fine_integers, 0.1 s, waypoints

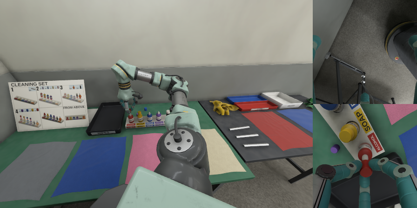R 385 -483 127, 0 0 -100, 55 83 0, 13, tips 0 -14 145, 14 7 146, -13 7 145. L 524 330 238, 0 0 -100, 0 -100 0, 142, tips 0 82 147, 71 -41 147, -71 -41 147. Base. Head -69 35. Camera 56 -83 521, 29 -76 -58, -93 -36 0
38459,-48288,12663,9094,30045,2,1349,0,-1354,14548,1390,745,14608,-1307,721,14550,52369,33039,23848,-31415,-4,21,14210,0,8201,14657,7109,-4105,14653,-7109,-4104,14653,0,0,0,-12024,6195

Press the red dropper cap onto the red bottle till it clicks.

38458,-48321,12668,9094,30048,55,20,0,332,13628,-940,-621,13006,952,-329,13151,52370,33046,23845,-31423,-4,6,14210,0,8202,14656,7109,-4105,14652,-7109,-4104,14653,-4,-4,-1,-12009,6199
